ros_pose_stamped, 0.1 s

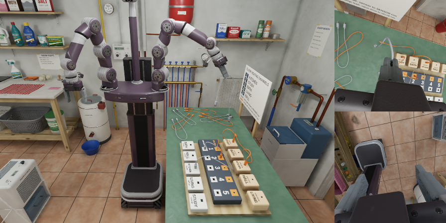R 284 -324 319, 0 0 -100, 0 -100 0, 94. L 175 611 456, 12 52 -84, 98 6 18, 3. Base. Camera 1330 242 823, -88 0 -48, -1 100 1
right_pose: {position: {x: 0.2844, y: -0.3244, z: 0.3188}, orientation: {x: 1.000, y: 0.000, z: 0.001, w: 0.001}}
right_gripper: {position: 0.0940}
left_pose: {position: {x: 0.1749, y: 0.6108, z: 0.4560}, orientation: {x: -0.641, y: -0.716, z: -0.244, w: 0.135}}
left_gripper: {position: 0.0028}
base: {forward: 0.0000, left: 0.0000, turn_left: 0.000}

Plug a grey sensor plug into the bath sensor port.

right_pose: {position: {x: 0.2845, y: -0.3243, z: 0.3188}, orientation: {x: 1.000, y: 0.000, z: 0.001, w: 0.000}}
left_pose: {position: {x: 0.2130, y: 0.5831, z: 0.4178}, orientation: {x: -0.687, y: -0.696, z: -0.193, w: 0.078}}
left_gripper: {position: 0.0000}
base: {forward: -0.0001, left: 0.0000, turn_left: 0.000}
